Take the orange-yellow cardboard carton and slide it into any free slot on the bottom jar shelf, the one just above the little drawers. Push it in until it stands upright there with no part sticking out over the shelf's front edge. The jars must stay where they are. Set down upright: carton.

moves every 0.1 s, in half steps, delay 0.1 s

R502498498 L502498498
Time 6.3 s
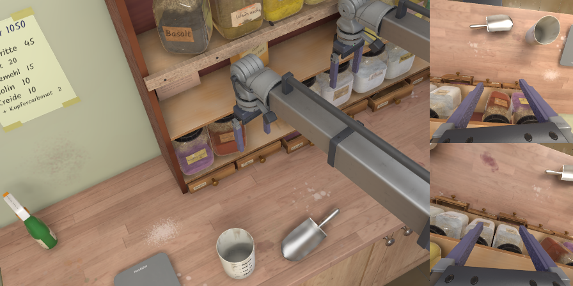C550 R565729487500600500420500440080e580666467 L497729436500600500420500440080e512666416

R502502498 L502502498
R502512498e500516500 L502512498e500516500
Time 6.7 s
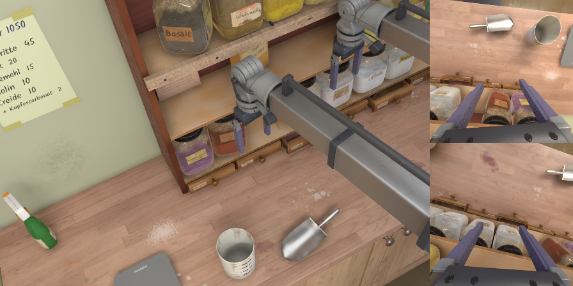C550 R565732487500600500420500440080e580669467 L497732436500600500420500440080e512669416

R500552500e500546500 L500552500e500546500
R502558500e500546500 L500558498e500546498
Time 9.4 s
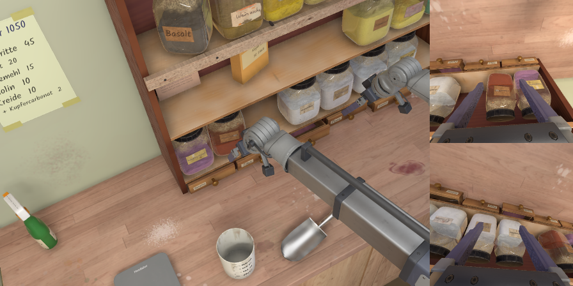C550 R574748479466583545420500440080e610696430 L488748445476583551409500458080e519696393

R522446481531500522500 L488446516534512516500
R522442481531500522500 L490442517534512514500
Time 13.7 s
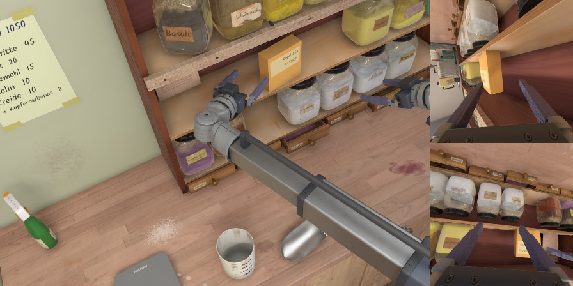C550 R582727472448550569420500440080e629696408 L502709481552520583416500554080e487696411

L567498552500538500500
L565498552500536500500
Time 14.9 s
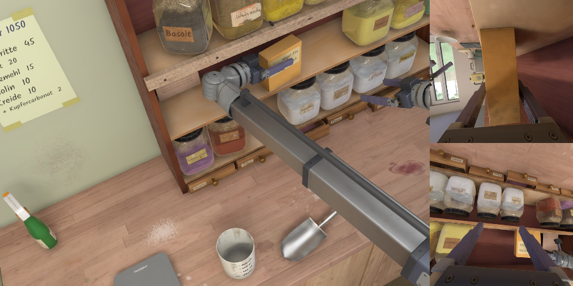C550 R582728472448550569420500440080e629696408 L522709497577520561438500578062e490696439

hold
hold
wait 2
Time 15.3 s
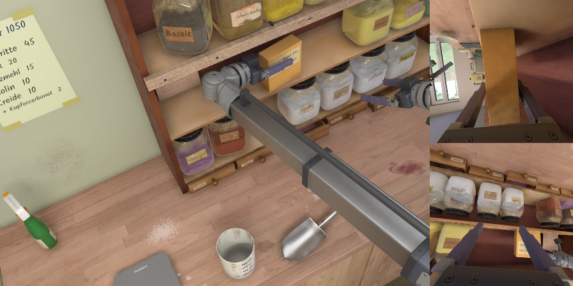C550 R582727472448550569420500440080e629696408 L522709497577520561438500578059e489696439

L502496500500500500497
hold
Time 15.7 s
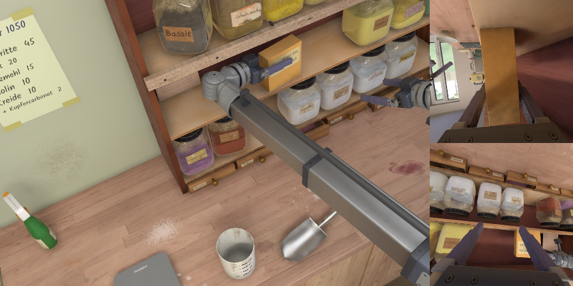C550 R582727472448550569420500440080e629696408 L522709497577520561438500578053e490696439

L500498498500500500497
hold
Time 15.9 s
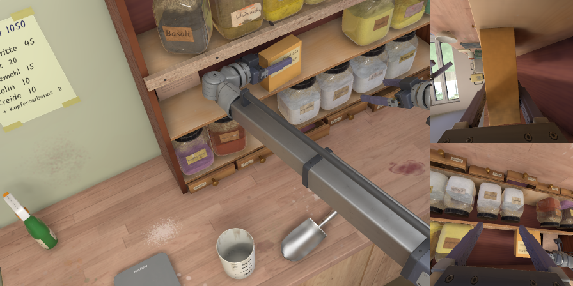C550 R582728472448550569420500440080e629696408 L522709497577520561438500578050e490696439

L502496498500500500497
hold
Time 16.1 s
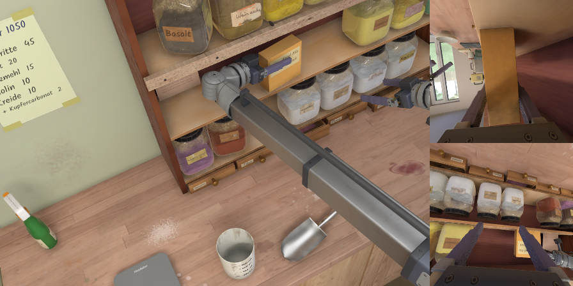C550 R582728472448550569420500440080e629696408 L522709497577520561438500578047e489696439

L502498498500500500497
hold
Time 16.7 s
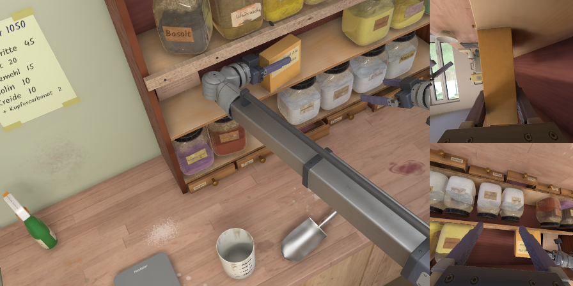C550 R582727472448550569420500440080e629696408 L522709497577520561438501579042e489696439

hold
L503490496504492498500
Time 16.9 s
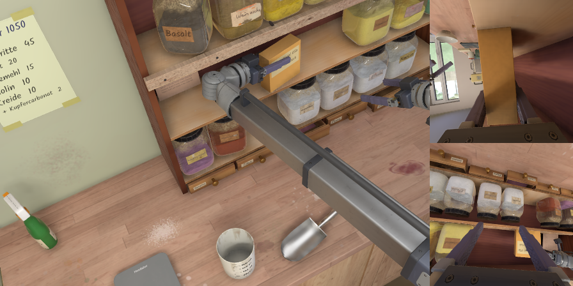C550 R582727472448550569420500440080e629696408 L522709497577520561438501579042e489696439

L505480489507480495500
L506474483507474493500
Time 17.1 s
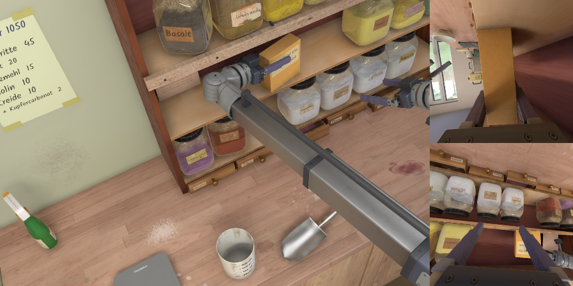C550 R582728472448550569420500440080e629696408 L522707496573517566433500574042e492696435

L506476481505472493500
L504484481503470496500
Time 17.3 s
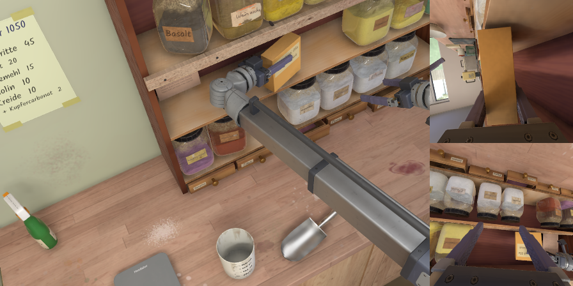C550 R582727472448550569420500440080e629696408 L523705495567514573426500567042e497696429

L503492477502466500500
L501494474502462500500
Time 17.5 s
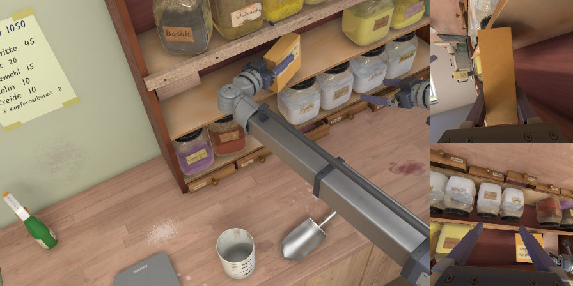C550 R582728472448550569420500440080e629696408 L523705493557513581418500558042e503696422

L500496470500460500500
L500496468500462500500
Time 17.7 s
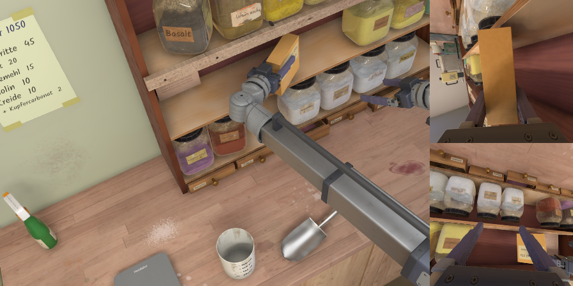C550 R582728472448550569420500440080e629696408 L523704490545513588411500545042e510696414

L500496466500462500500
L498496464500460500500
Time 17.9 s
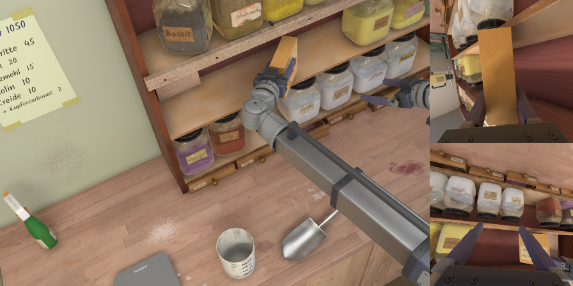C550 R582727472448550569420500440080e629696408 L522704486532513594405500532042e518696407

L499496462500460500500
L497496460500462500500
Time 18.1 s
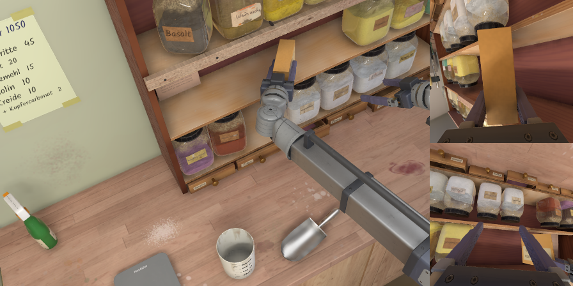C550 R582727472448550569420500440080e629696408 L522704482518513598402500518042e526696401

L495496456500462500500
L496498452500462500500
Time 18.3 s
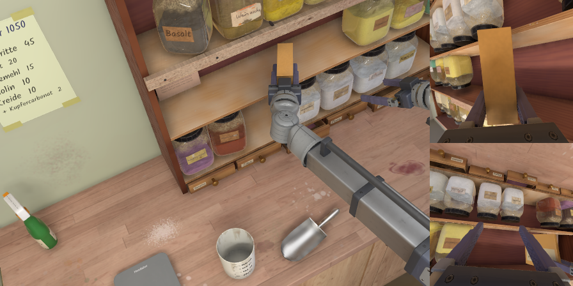C550 R582727472448550569420500440080e629696408 L522704478504513599400500504042e533696395

L496498450500462500500
L496496450500462500500
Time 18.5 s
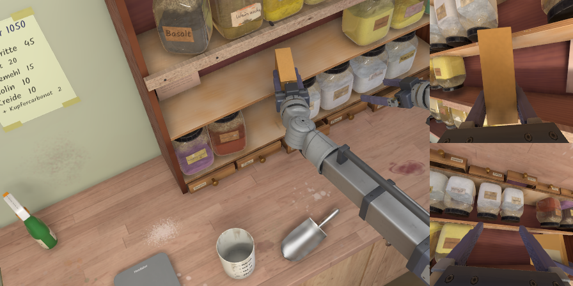C550 R582727472448550569420500440080e629696408 L521705473490513599401500490042e541696390

L496496450500466500500
L496496454500472500500
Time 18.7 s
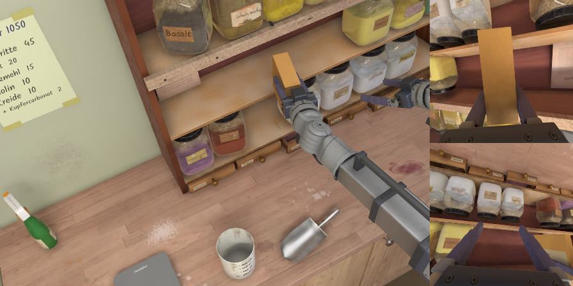C550 R582727472448550569420500440080e629696408 L521704467477513596403500477042e548696386

L498496464500480500500
L499496476500488500500
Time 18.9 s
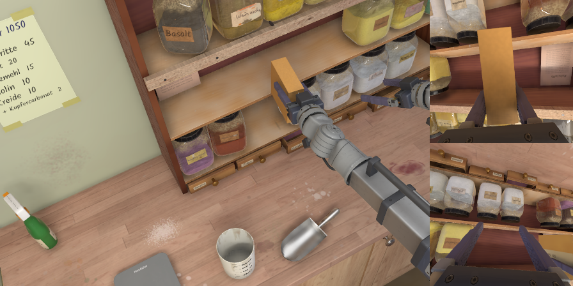C550 R582727472448550569420500440080e629696408 L520704463469513594405500469042e552696383

L499498488500494500500
L500498498
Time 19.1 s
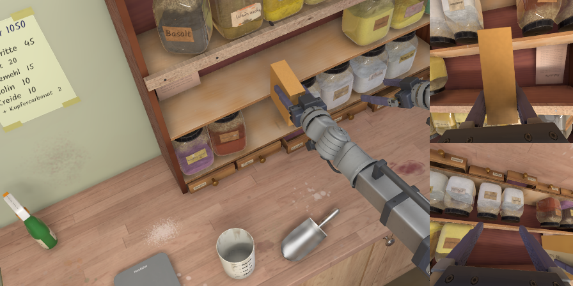C550 R582727472448550569420500440080e629696408 L520704462467513594406500467042e553696382

hold
hold
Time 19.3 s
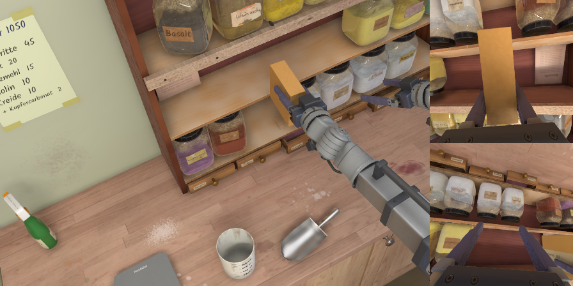C550 R582727472448550569420500440080e629696408 L520704462467513593406500467042e553696382

R500500500 L502498498
R500506500e500510500 L502506498e500510500
R502518500e500522500 L502518500e500522500
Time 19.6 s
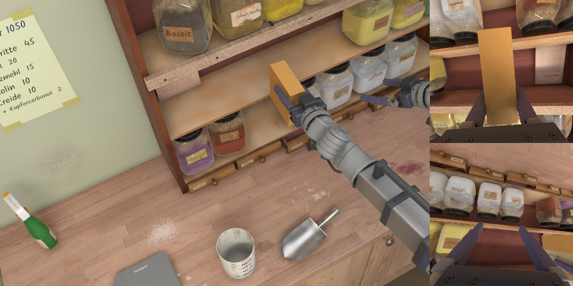C550 R582728472448550569420500440080e629697408 L520705462467513593406500467042e553697382

R502530498e502534498 L500530500e500534500
R500540498e500540500 L500538500e500540500
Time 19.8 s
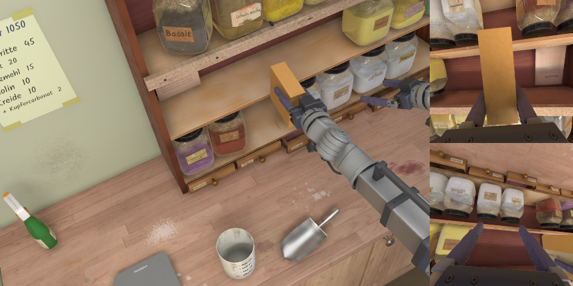C550 R582730472448550569420500440080e629700408 L520707462467513593406500467042e553700382

R500548498e498544500 L500546498e500544500
R500556500e497546504 L502554498e500546500
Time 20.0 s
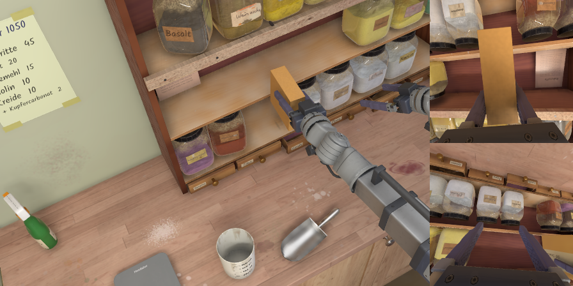C550 R582735472448550569420500440080e629705408 L520712462467513593406500467042e553705382

R500554500e498546502 L502552498e500546500
R500550500e498546502 L500550500e500546500
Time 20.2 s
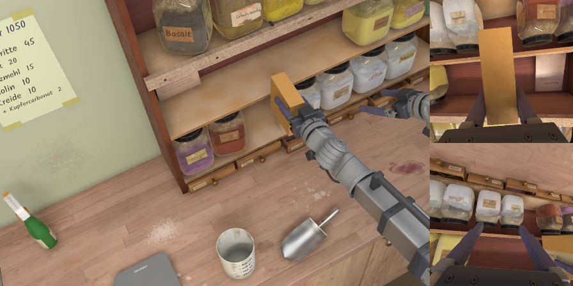C550 R582741472449551569420500440080e628710408 L520718462467514593406500467042e553710382

R502548498e500546500 L500548500e500546500
R502550498e500546500 L500550498e500546500
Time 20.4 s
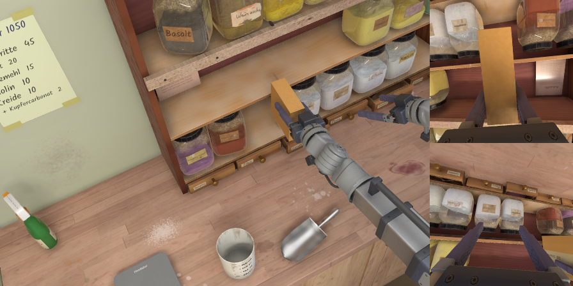C550 R582746472449551569420500440080e628715408 L520723462467515593406500467042e553715382

R500550498e498544500 L502548498e500544500
R500548500e498546500 L502546498e500546500
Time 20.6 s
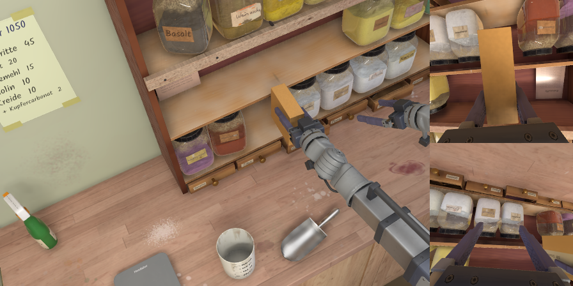C550 R582751472449552569420500440080e628720408 L520728462467515593406500467042e553720382

R500546500e500544500 L502546500e500544500
R500550500e500546500 L500550500e500546500
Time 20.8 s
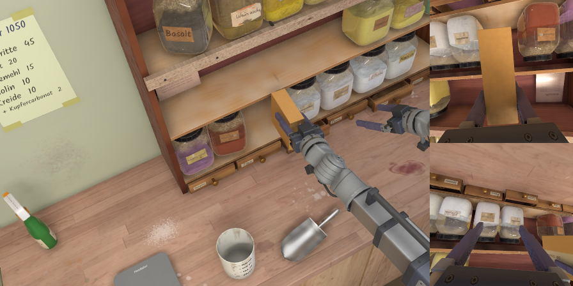C550 R582756472449551569420500440080e628725408 L520733462467515593406500467042e553725382

R500550498e500544500 L500548500e500544500
R500548498e500546500 L500544498e500546500
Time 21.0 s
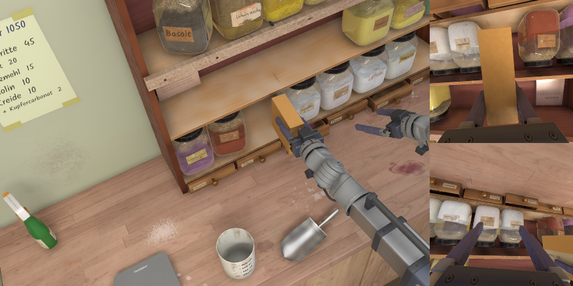C550 R582761472449552569420500440080e628730409 L520738462467515593406500467042e553730382

R502548498e500546500 L500546498e500546500
R502548500e500546500 L500546498e500546500
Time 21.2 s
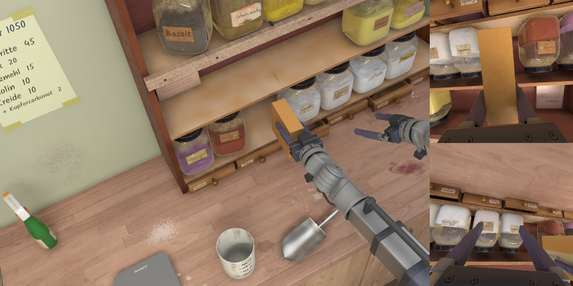C550 R582766472449551569420500440080e628735408 L520743462467514593406500467042e553735382

R500548500e500546500 L502548500e500546500
R500548500e498546500 L502548500e500546500
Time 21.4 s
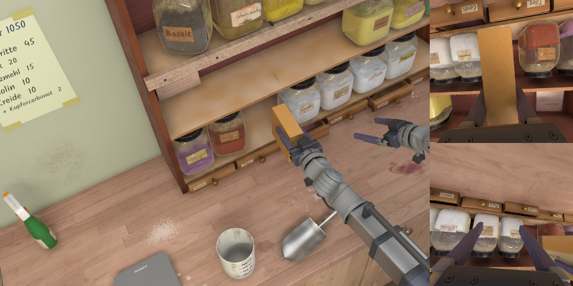C550 R582771472449551569420500440080e628740408 L520748462467514593406500467042e553740382

R500548498e500544500 L502546500e500544500
R502544498e500546498 L500542498e500546500
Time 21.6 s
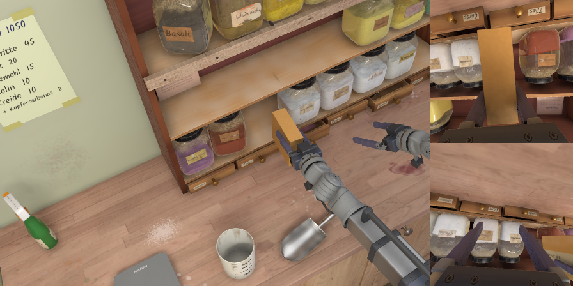C550 R582776472449551569420500440080e628745408 L520753462467515593406500467042e553745382

R500536500e501544496 L500534498e500544498
R500524500e502530498 L500522498e500530500
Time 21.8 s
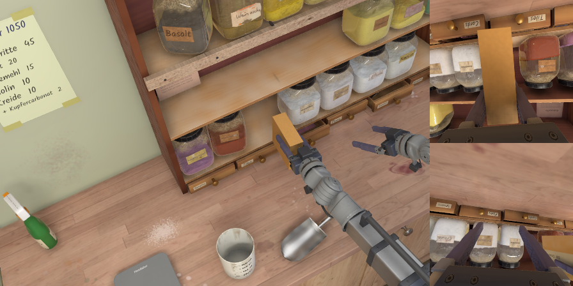C550 R582780472448551569420500440080e629749408 L520757462467514593406500467042e553749382

Re500514498 L500510500e500512500
R502500498
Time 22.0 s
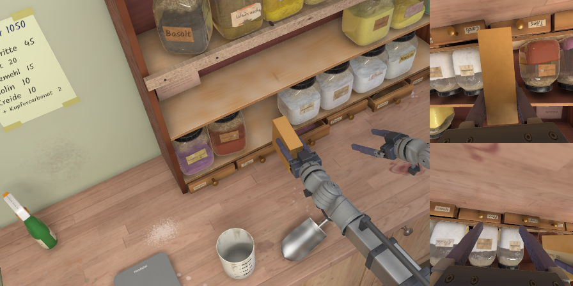C550 R582783472448550569420500440080e629751408 L520760462467513593406500467042e553751382

hold
L502496498
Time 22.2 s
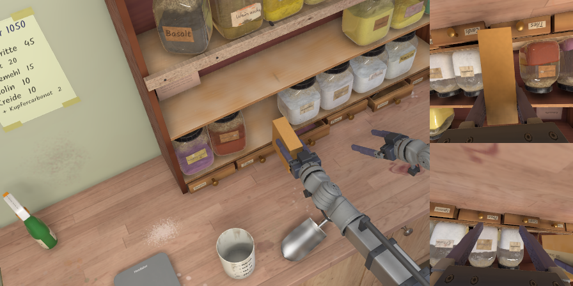C550 R582783472448550569420500440080e629751408 L520760462467513593406500467042e553751382

hold
hold
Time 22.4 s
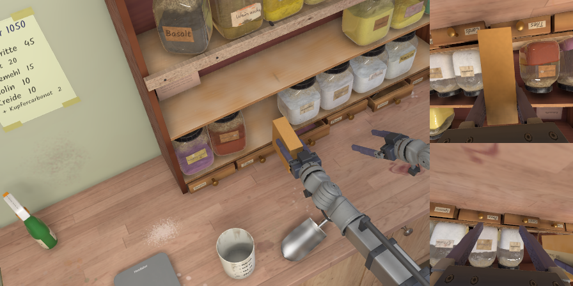C550 R582783472448550569420500440080e629751408 L520760462467513593406500467042e553751382

L496496513
L486496532502498500500
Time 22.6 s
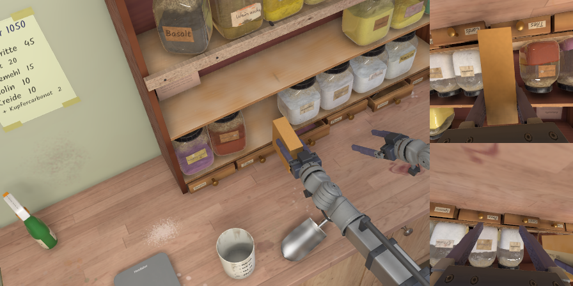C550 R582783472448550569420500440080e629751408 L520759463467513594406500467042e553751383

L476498553502494500500
L470498568500494500500
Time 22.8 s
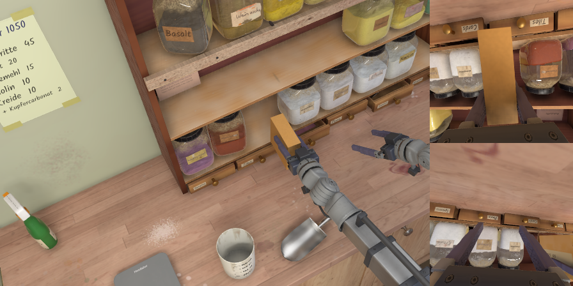C550 R582783472448550569420500440080e629751408 L517759468465513593406500465042e551751388

L465498577500494500500
L463496577502494500500
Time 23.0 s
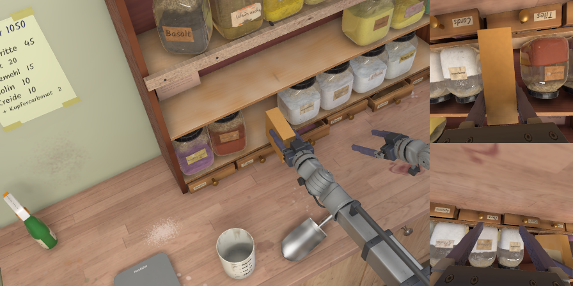C550 R582783472448550569420500440080e629751408 L514760477463513592407500463042e549751397

L465496579502494500500
L465496579500494500500
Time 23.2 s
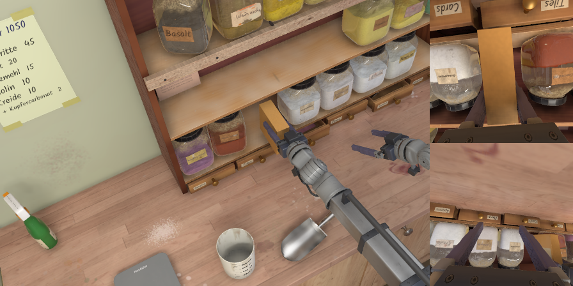C550 R582783472448550569420500440080e629751408 L510759485461513591408500461042e546751406

L469502572
L471506562496496499500
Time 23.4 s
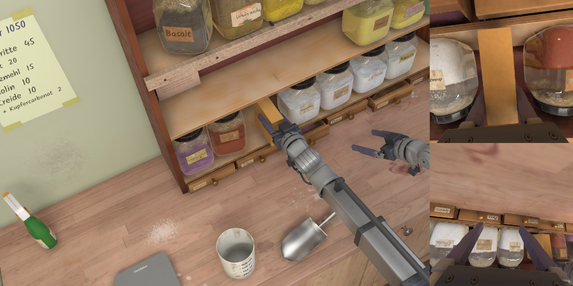C550 R582783472448550569420500440080e629751408 L506760493460513591408500460042e543751414

L476510551496496499500
L481514541494498497500
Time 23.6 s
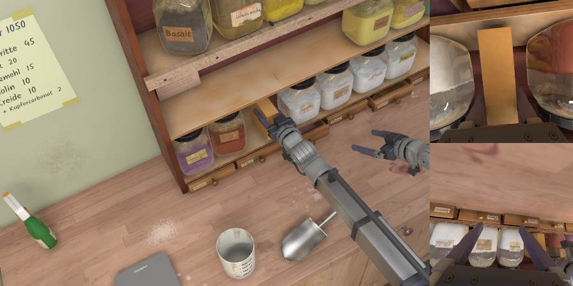C550 R582783472448550569420500440080e629751408 L504761499459515590409500458042e541751420

L487516528494498497500
L494514515494498497519
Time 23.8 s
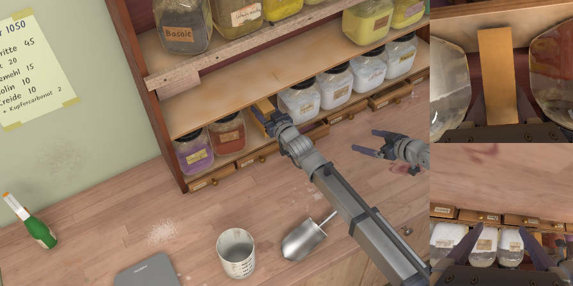C550 R582783472448550569420500440080e629751408 L502763503459519589409500458042e539751424

L499508506496500499500
hold
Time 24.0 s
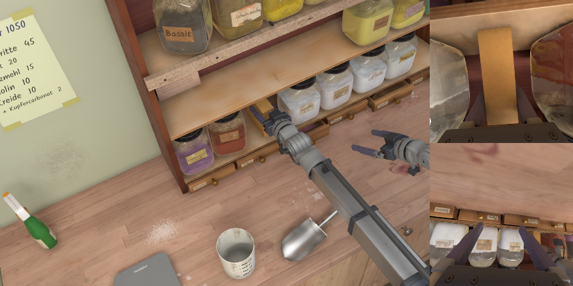C550 R582783472448550569420500440080e629751408 L502764503458520589409500458042e539751425

hold
L500500498
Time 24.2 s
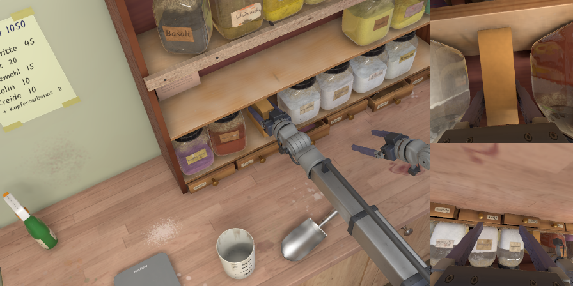C550 R582783472448550569420500440080e629751408 L502764504459521589409500458060e539751426

hold
hold
hold
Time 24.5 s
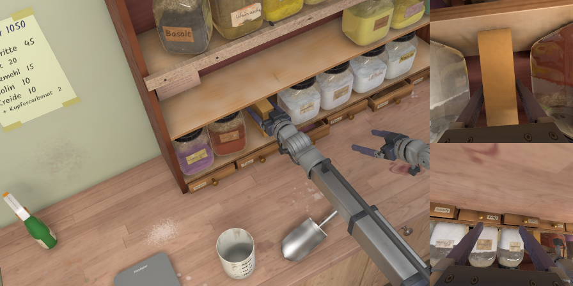C550 R582783472448550569420500440080e629751408 L502764503459521589409500458061e539751425

L510500481
L519500459500500500500
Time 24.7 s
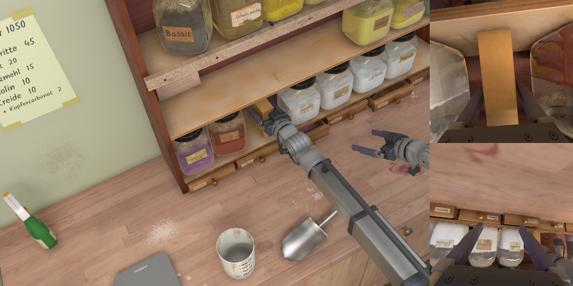C550 R582783472448550569420500440080e629751408 L502765502459521589409500458061e539751424

L530498436
L539498421
